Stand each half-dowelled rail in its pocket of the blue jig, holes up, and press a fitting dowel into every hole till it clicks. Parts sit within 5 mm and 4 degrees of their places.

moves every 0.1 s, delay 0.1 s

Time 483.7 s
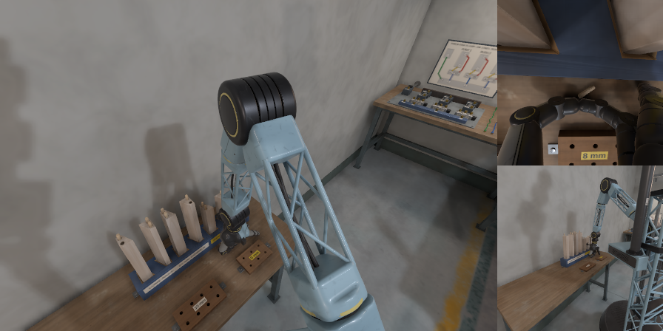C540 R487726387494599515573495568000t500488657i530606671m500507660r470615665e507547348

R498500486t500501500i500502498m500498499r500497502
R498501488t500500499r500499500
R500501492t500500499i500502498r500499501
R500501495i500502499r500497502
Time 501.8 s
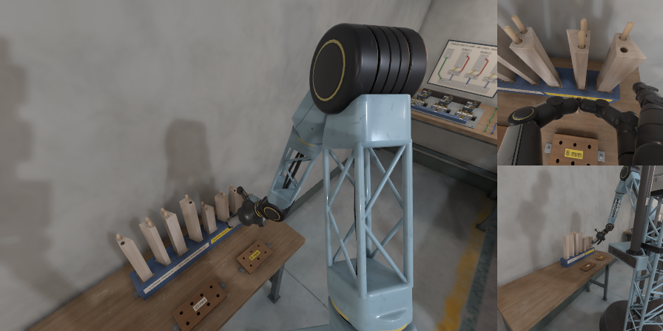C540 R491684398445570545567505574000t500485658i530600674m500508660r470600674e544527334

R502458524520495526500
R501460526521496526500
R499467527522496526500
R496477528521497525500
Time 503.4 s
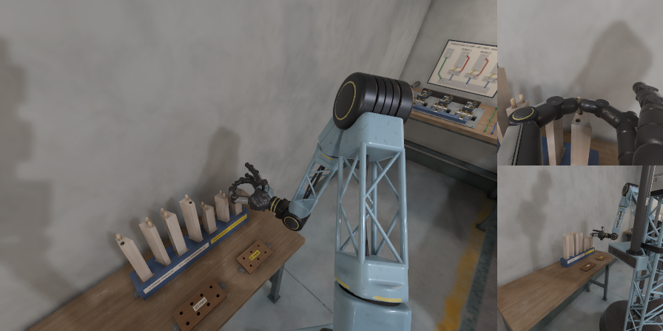C540 R490662418418498557557500582000t500485658i530600674m500508660r470600674e566552361

hold
R500501500
hold
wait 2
R502502499
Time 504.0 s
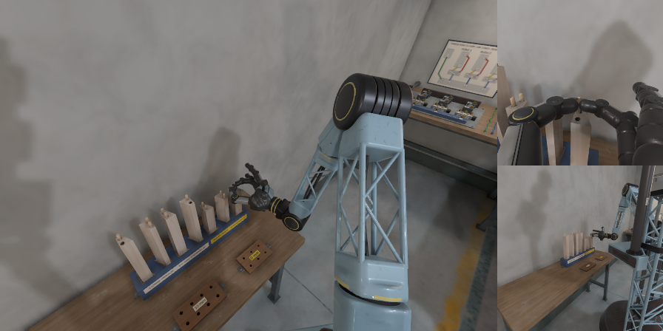C540 R490663418418498557557500582000t500485658i530600674m500508660r470600674e566552362

R504504497
R504505497e499503503
R502505499
hold
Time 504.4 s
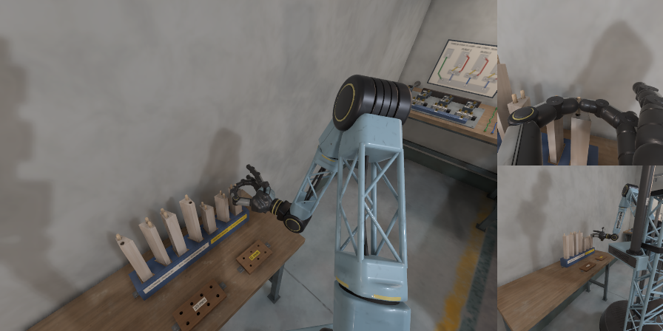C540 R491665417418498557557500582000t500485658i530600674m500508660r470600674e566553363

R499502501
R498501501
R497502501
R498502501
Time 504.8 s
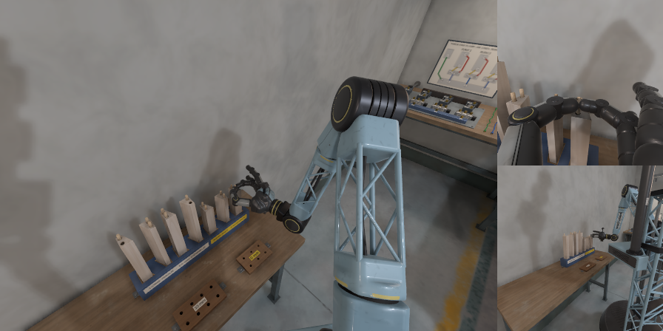C540 R490665418418498557557499582000t500485658i530600674m500508660r470600674e566554363

R499502501
R499502500499500500500
R499502500
R500502500
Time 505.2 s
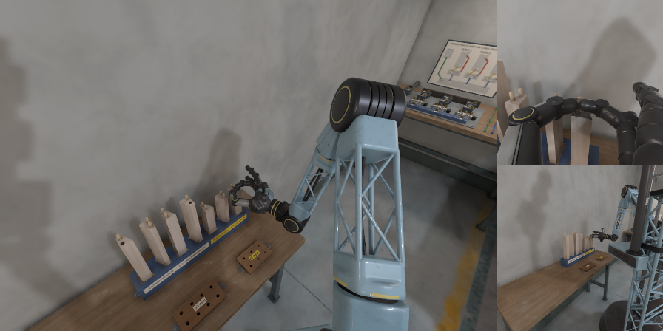C540 R490666418418498557557500582000t500485658i530600674m500508660r470600674e566555364

Rt500503498m500497499
hold
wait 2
R500501500t500505497m500494497r500499500
R500502500i500497501m500493496r500497501
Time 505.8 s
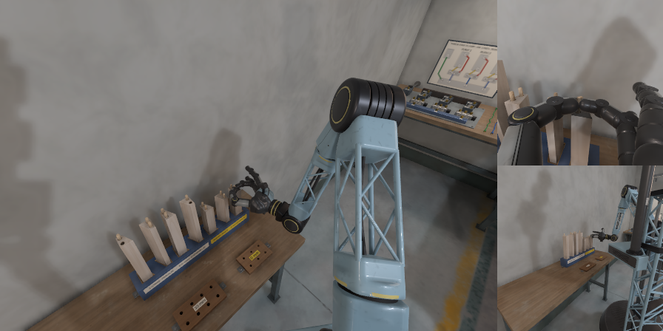C540 R490666418418498557557500582000t500485658i530600674m500508660r470600674e566555364

R500503500t500506497i500496502m500492496r500496502
R500503500i500496502
R500503500r500497501
Ri500498501r500498501
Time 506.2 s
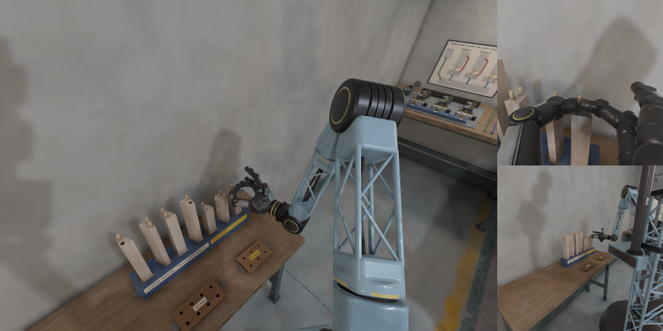C540 R490667418418498557557500582000t500485658i530597675m500508660r470597675e566556365

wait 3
Rt500502499m500496499
R500501500t500499500m500500501
Rm500501500
R500500500t500499500
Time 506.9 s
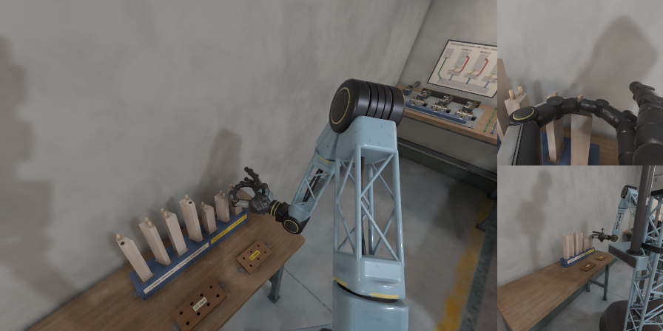C540 R490667418418498557557500582000t500485658i530595676m500508661r470595676e566556365

Rt500499500m500502500
Rt500498500m500503500
Rt500494500i500506497m500507500r500506497
Rt500491500i500516491m500510499r500516491
Ri500517491m500510499r500517491
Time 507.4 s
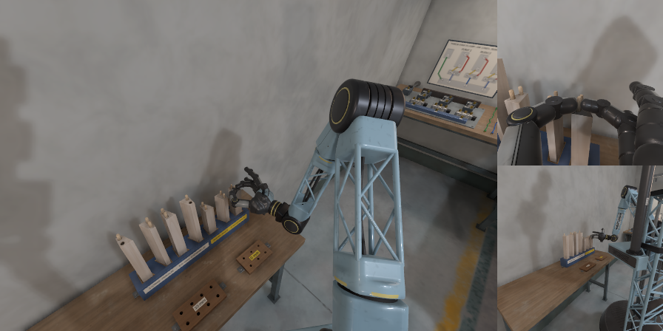C540 R490667418418498557557500582006t500483658i530596676m500512661r470596676e566556365

Rt500496500i500516490r500516490
Rt500499500i500514490m500503500r500515489
Ri500512491r500512491
Ri500509493r500509493
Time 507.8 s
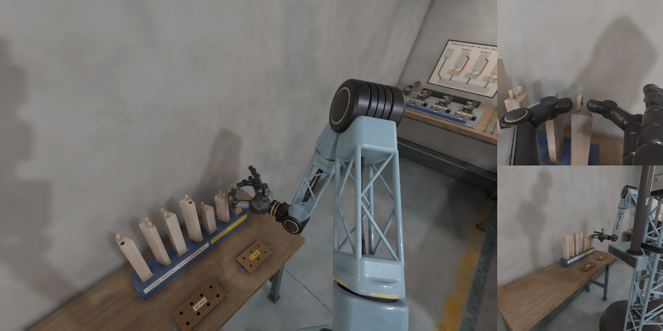C540 R490667418418498557557500582022t500476658i530615664m500521660r470615665e566556365

hold
hold
R501494500i500501499r500500499
R501489499
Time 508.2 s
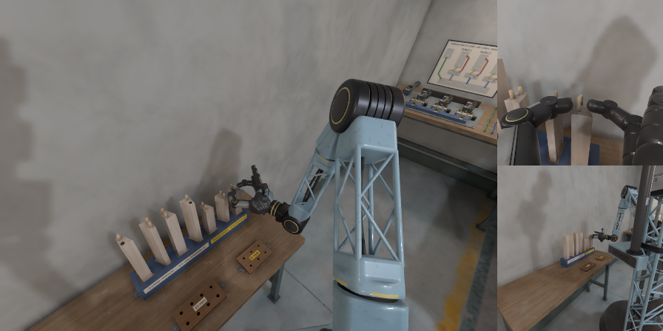C540 R490667418418498557557500582021t500476658i530623659m500521660r470624657e566555364

R502484498501500499500r500501499
R502485498501500497500i500502498r500505496
R502487499503499490500r500505496
R500490500506498483500r500503497
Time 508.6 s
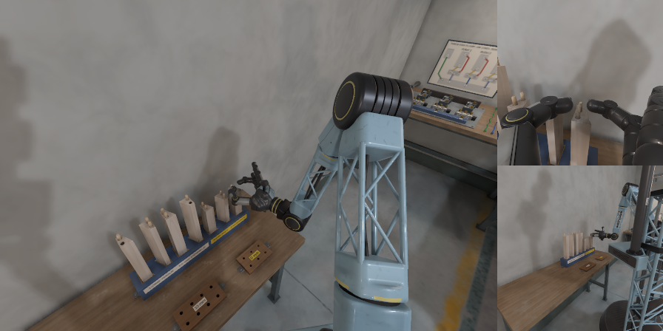C540 R491662417418500557557498582021t500476658i530623659m500521660r470624658e565548358

R499492500510497476500
R500493500512496472500
R500493499513494470500i500503497r500503497
R500493500513493470500
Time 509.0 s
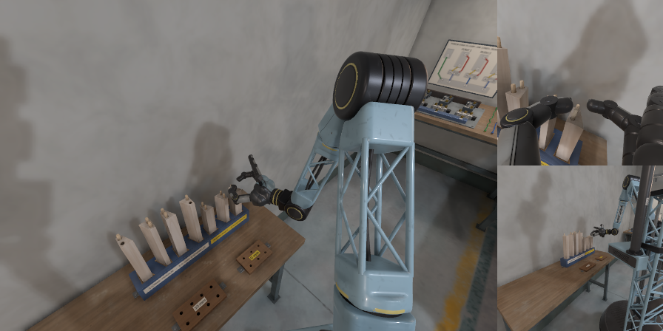C540 R491659417418520554547468582021t500476658i530623659m500521660r470622659e556534344

R500494500513491470500
R499494500513489471500
R499493500512487471500
R499493501512486472500
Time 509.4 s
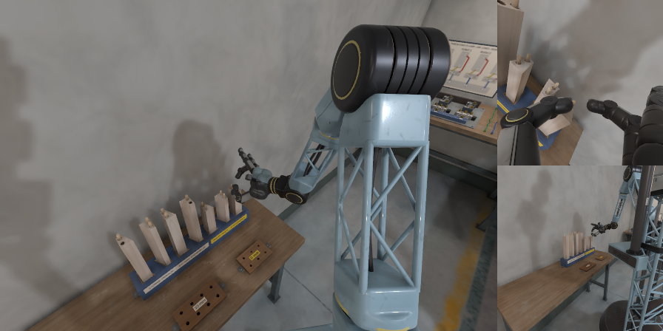C540 R490657417424542549516439577021t500476658i530622659m500521660r470623659e549524330

R499493501511484472500
R498494501510483473500r500503497
R498494501510482474500
R499494500509481475500
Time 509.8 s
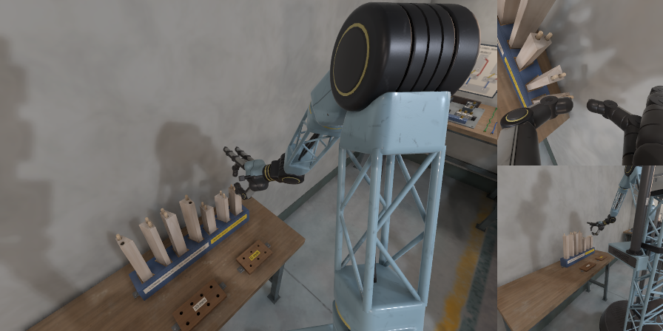C540 R490655417432560542479429567021t500476658i530622659m500521660r470623659e546519322

R499494501508480476500
R498495501506479478500
R498495502505479479500
R499496501504479480500
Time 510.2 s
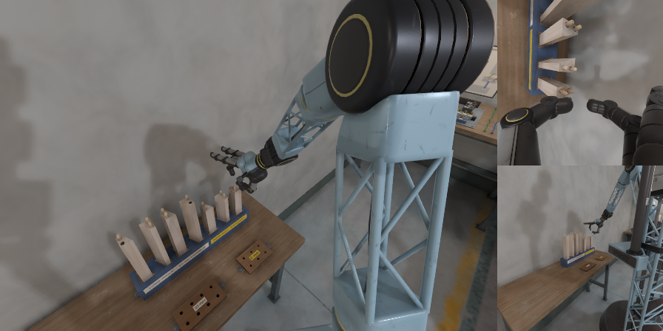C540 R490653417446578532436437544021t500476658i530622659m500521660r470622659e541517316

R498496500504478481500
R498496500503476481500
R498496501502474480500
R498496501500472480500
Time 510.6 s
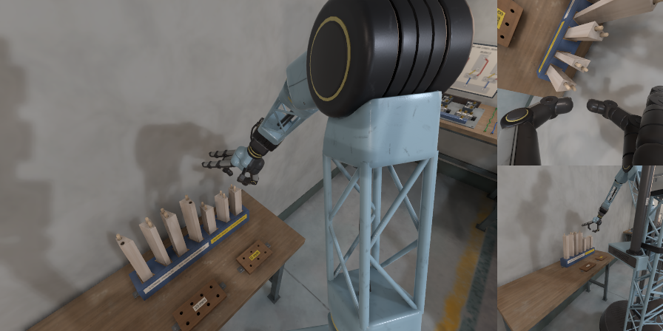C540 R489652417458588523414453519021t500476658i530622659m500521660r470622659e536517315

R498496501499472482500
R498496501498472483500
R498497500497473485500
R498497500496475487500e477510509
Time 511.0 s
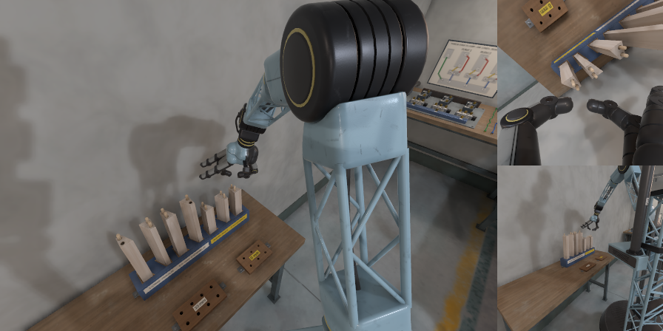C540 R489650418477597509405480478021t500476658i530622659m500521660r470622659e527520319

R498498500495478489500e471511507
R497497500495481491500e470511505
R498498500496484493500e473510504
R500499500497490495500
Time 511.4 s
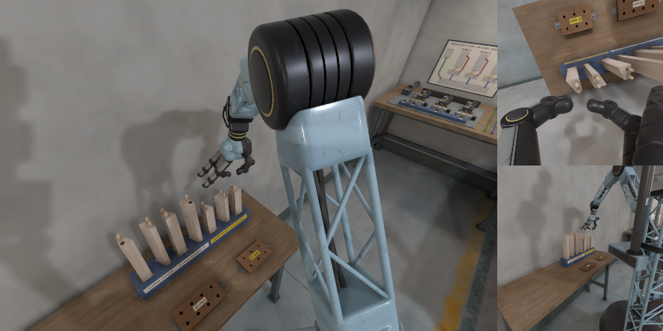C540 R489648418489599499412490453021t500476658i530622659m500521660r470622659e519523321

hold
hold
hold
hold
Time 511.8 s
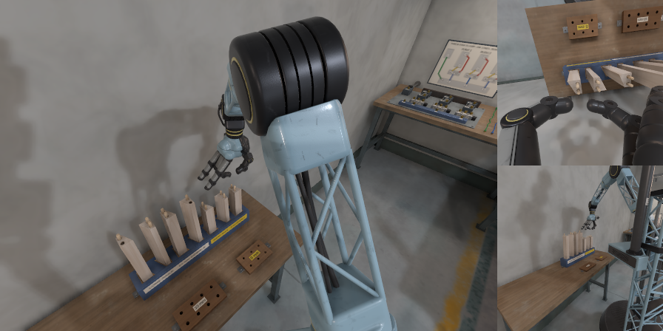C540 R489648417494600496416493446021t500476658i530622659m500521660r470622659e514525321

Rt500496505m500504505
Rt500480516m500522516
Rt500454521m500547520
Rt500439514m500555514
Rt500451505m500548503
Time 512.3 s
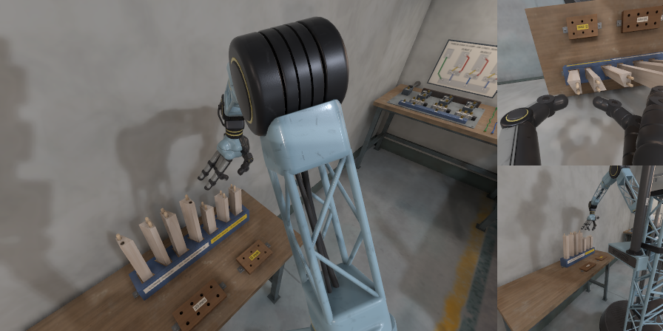C540 R489648417494600496416493446058t500460672i530622659m500541675r470622659e514525321

Rm500529497
Rt500485496
hold
Rt500497499i500502498m500500499r500502498
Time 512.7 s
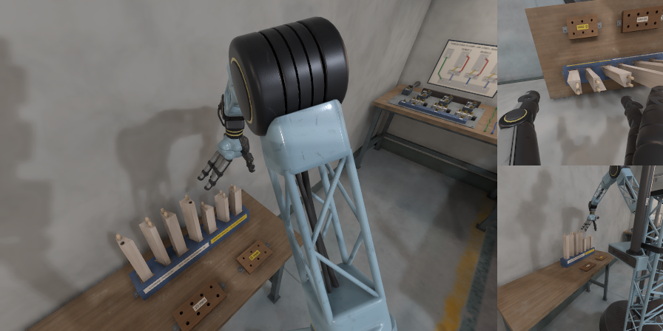C540 R489648417494600496416493446152t500410677i530622659m500590678r470622659e514525321

R501501498t500502499m500496500e497500498
R503502496t500504500m500495500e495499496
R502506497i500503497m500495500r500503497e493501498
R500510501t500504500m500495500e491505502
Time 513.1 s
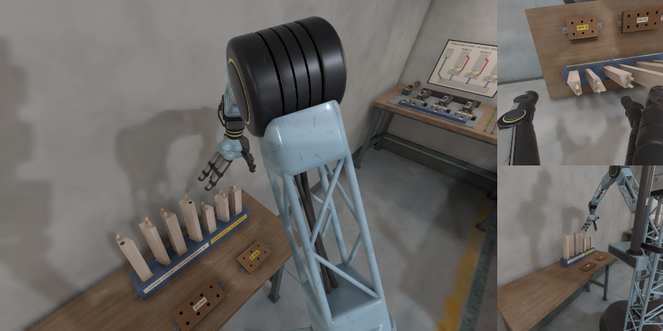C540 R490649417494600496416493446151t500412676i530621660m500586678r470621660e513525320

R498511503m500495500e489506503
R498507502t500503500m500495500e490505502
R499503500t500503499m500496500e491503499
Rt500503499m500496500e492502498
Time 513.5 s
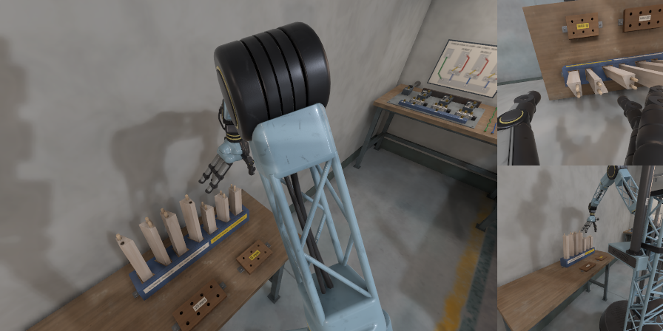C540 R489652417494600496416493446142t500415677i530621660m500580678r470621661e510527321

R500501501t500503500m500496500
Rt500503500m500496500
Rt500504500m500496500
Rm500496500
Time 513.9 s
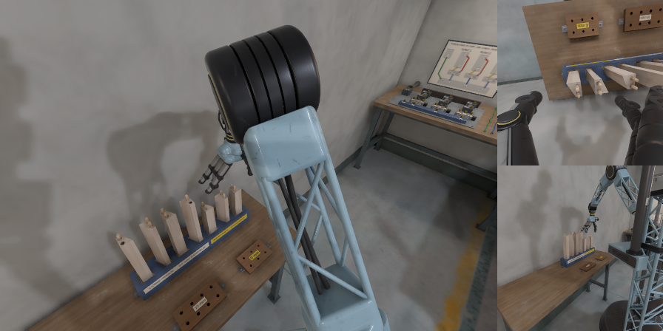C540 R489653418494600496416493446133t500418676i530621660m500575678r470621661e507527321

Rt500504500m500496500
Rt500503500m500496500
Rt500504500m500496500
Rm500496500
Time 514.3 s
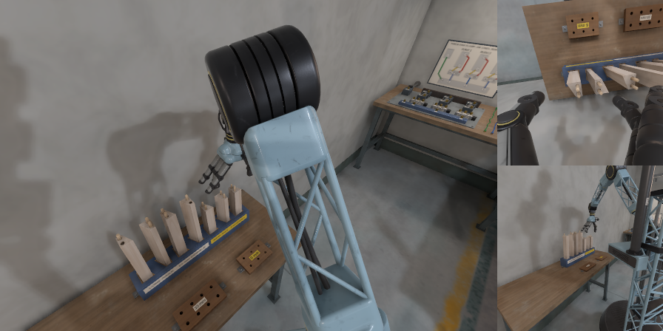C540 R489653418494600496416493446123t500423676i530621660m500570678r470621661e507527321

Rt500504500m500496500
Rt500503500m500496500
Rt500504500m500495500
Rt500504500m500495500
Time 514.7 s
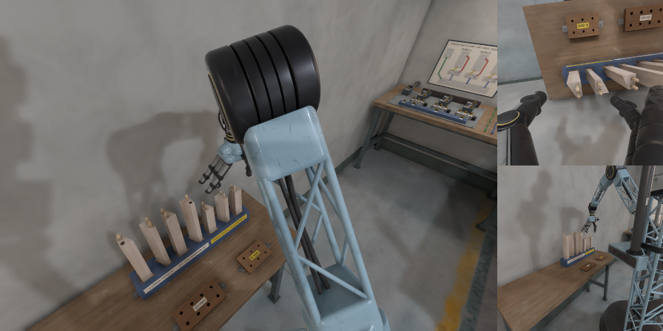C540 R489653418494600496416493446115t500427676i530621660m500566678r470621661e507527321

Rt500504500m500495500
Rt500504500m500495500
Rt500504500m500495500
Rt500504500m500495500
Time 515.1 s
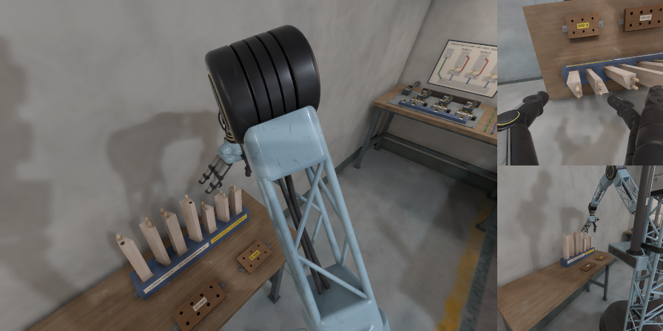C540 R489653418494600496416493446105t500431676i530621660m500560678r470621661e507527321

Rt500504500m500495500
Rt500504500m500495500
Rt500505500m500495500
Rt500505500m500495500
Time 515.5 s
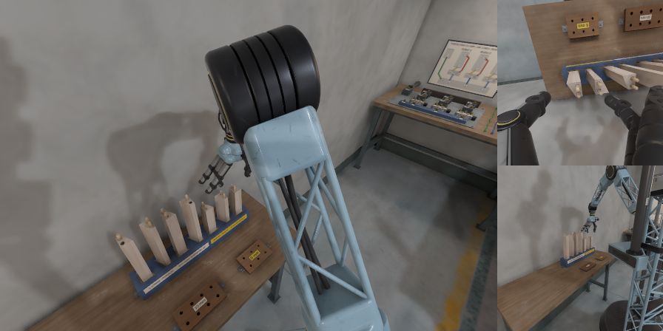C540 R489653418494600496416493446096t500435676i530621660m500554678r470621661e507527321

Rt500505500m500495500
Rt500505500m500495500
Rt500504500m500495500
Rt500504500m500495500
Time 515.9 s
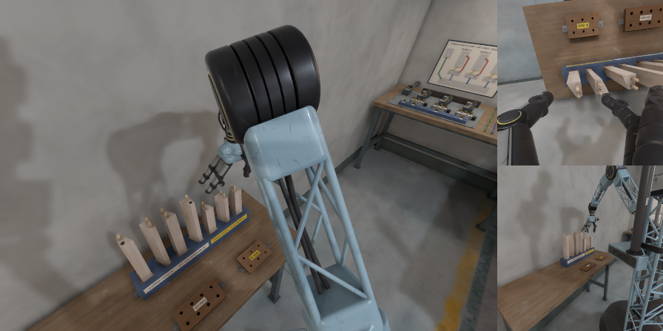C540 R489653418494600496416493446085t500440676i530621660m500549678r470621661e507527321

Rt500504500m500495500
Rt500504500m500495500
Rt500504500m500495500
Rt500504500m500495500
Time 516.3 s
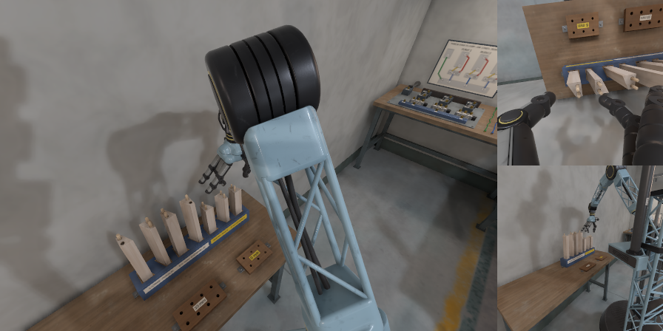C540 R489653418494600496416493446076t500444676i530621660m500543678r470621661e507527321

Rt500504500m500495500
Rt500505500m500495500
Rt500505500m500495500
Rt500505500m500495500
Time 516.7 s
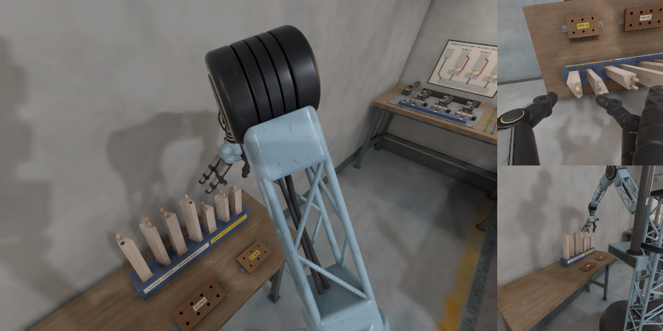C540 R489653418494600496416493446066t500449676i530621660m500538678r470621661e507527321

Rt500505500m500495500
Rt500505500m500495500
Rt500505500m500495500
Rt500505500m500495500
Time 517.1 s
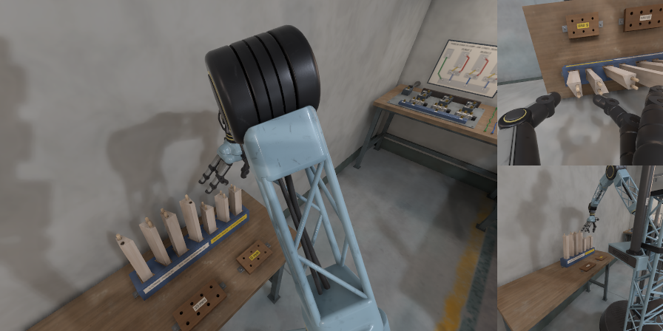C540 R489653418494600496416493446055t500454676i530621660m500532678r470621661e507527321

Rt500505500m500495500
Rt500506500m500495500
Rt500506500m500495500
Rt500506500m500495500
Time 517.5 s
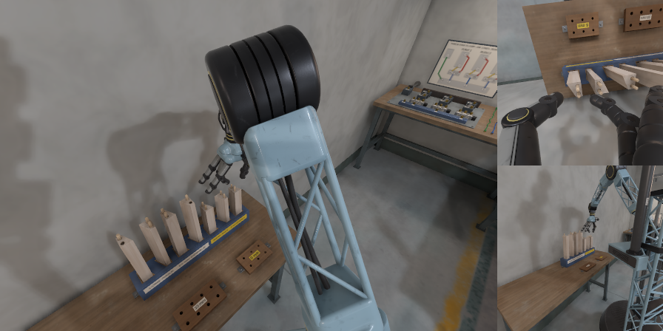C540 R489653418494600496416493446044t500459676i530621660m500526678r470621661e507527321

Rt500506500m500495500
Rt500506500m500495500
Rt500506500m500495500
Rt500506500m500495500
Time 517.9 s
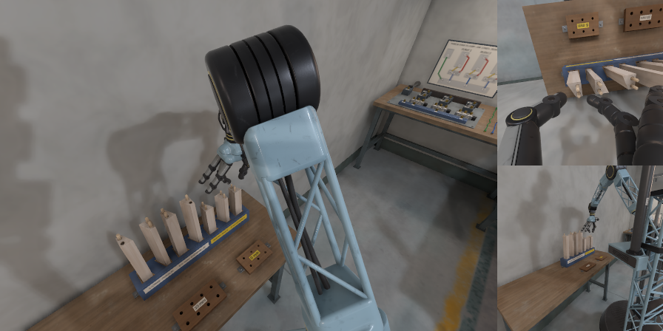C540 R489653418494600496416493446033t500465676i530621660m500522678r470621661e507527321

Rt500506500m500495500
Rt500506500m500495500
Rt500506500m500495500
Rt500506500m500495500
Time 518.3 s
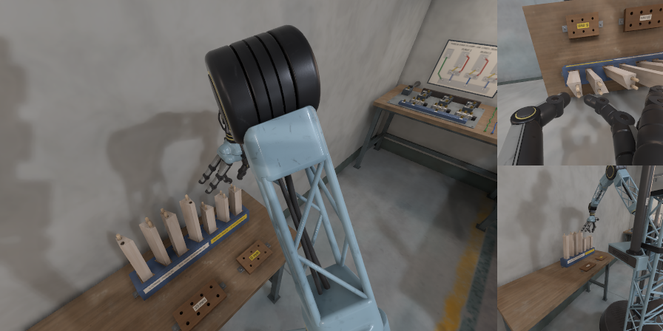C540 R489653418494600496416493446021t500471676i530621660m500516678r470621661e507527321

Rt500506500m500495500
Rt500506500m500494500
Rt500506500m500495500
Rt500506500
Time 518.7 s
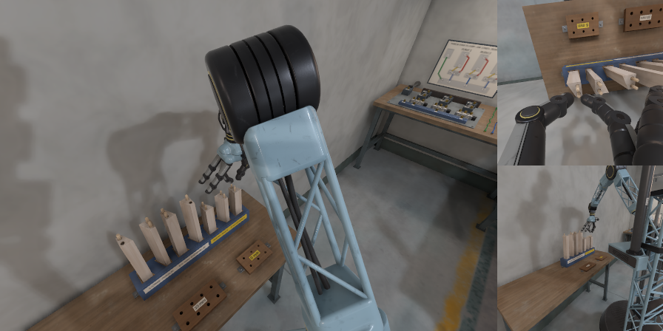C540 R489653418494600496416493446008t500478676i530621660m500509678r470621661e507527321

Rt500506500
Rt500506500
Rt500506500
Rt500506500
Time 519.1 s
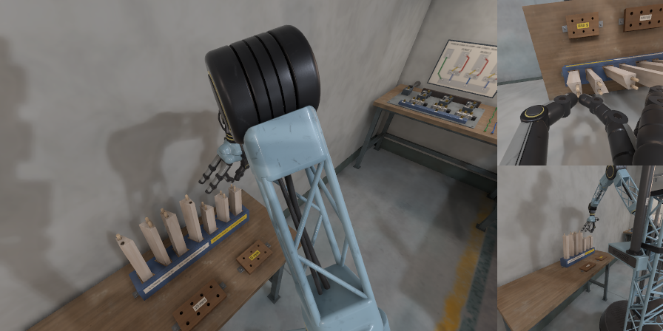C540 R489653418494600496416493446000t500485676i530621660m500507678r470621661e507527321

R500502499t500502499m500498499
R501512499t500510495i500502498m500485493r500502498e491505501
R502520498500499501500t500503498i500495504m500494498r500495504e485508503
R501519499m500495498e485508502
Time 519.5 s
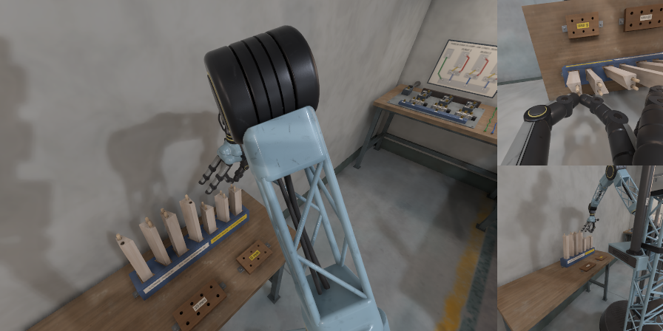C540 R489654417494600496416493446000t500487676i530621660m500507678r470621661e506528321

R500512500501500500500t500503499r500498502e488506501
R500510499i500501499e489506500
R499511499t500503499m500496498e489506501
R500514499t500504498i500505496m500493497r500503497e489507503
